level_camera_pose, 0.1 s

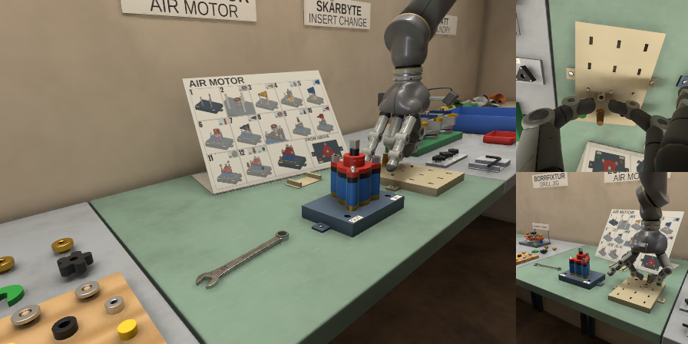R 335 201 729, 1 100 0, -74 1 -67, 19, tips 0 -22 158, 30 124 157, 0 20 160, -30 124 157. Base. Camera 250, -2 28 96, 100 7 0
R584550432501600500426501433019t500500500i500500500m500500500r500500500 B500500500

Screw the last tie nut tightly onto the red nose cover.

R584552432500600500426500433019t500500499i500500501
